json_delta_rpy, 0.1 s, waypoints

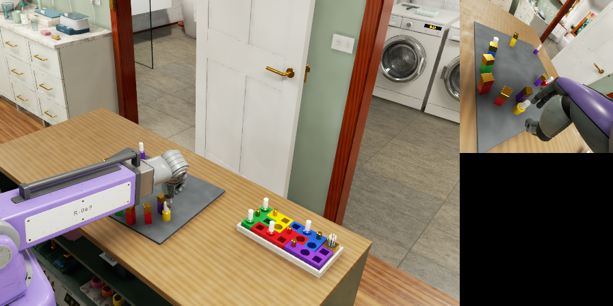R 592 190 115, 0 0 -100, 51 86 0, 30, tips 15 25 122, 24 70 123, 7 70 122, -9 32 78, -18 32 70. Base. Camera 9 -794 982, 55 66 -52, 78 -62 5

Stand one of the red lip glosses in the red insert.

{"arm": {"position": {"x": -51.6, "y": 50.8, "z": 0.0}, "rotation": {"roll": 0.3, "pitch": 0.1, "yaw": 12.7}, "grip": 0.32, "thumb": {"thumb_x": 0.1, "thumb_y": -0.2, "thumb_z": 0.0}, "index": {"index_x": 0.0, "index_y": -0.6, "index_z": -0.1}, "middle": {"middle_x": 0.0, "middle_y": -0.1, "middle_z": 0.0}, "ring": {"ring_x": -0.1, "ring_y": -0.5, "ring_z": -0.8}, "little": {"little_x": 0.3, "little_y": 0.1, "little_z": 0.4}}, "base": {"forward": 0.0, "left": -1.0, "turn_left": 0.0}}
